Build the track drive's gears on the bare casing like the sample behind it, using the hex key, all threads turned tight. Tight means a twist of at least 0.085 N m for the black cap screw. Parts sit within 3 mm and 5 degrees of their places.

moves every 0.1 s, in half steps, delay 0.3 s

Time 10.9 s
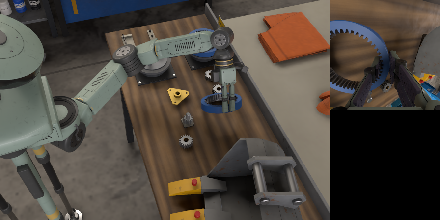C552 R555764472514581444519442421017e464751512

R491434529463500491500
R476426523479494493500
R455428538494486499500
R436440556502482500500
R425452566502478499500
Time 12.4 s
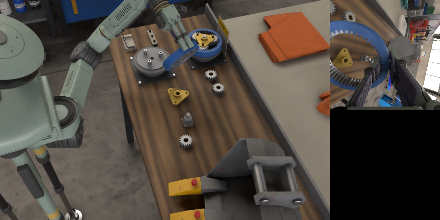C552 R515733516553548430529412462018e419760527

R416484569502476500500
R418486570502476500500
R423490567501478502500
R436496556501480502500
R461512533
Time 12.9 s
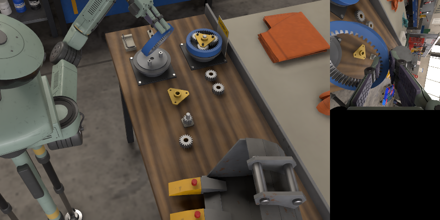C552 R494729534567549443537413469018e400759526

R484524513502496500500e489524495
R498518500
hold
R498494500500500502500
R498494500
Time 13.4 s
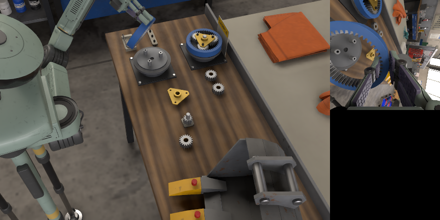C552 R480731546574549454542413473018e390761524

hold
R499498498
R499514496503504505500
R500532492504506509500
R502538490503506511500
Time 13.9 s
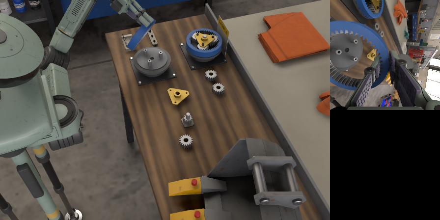C552 R480733546574549454542413474018e390762523

R505532489505506514500
R512526486510504519500
R519520484513502522500
R526518480518500527500
R533520477522500535500e517438504
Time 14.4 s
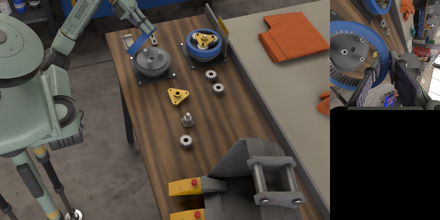C552 R481741544568556452547417470018e391764523

R535526478524500537500
R533530477524500537500e521426499
R532532479524500537500e522418495
R527534482524500537500e527422492
R525538484522500537500e537436493
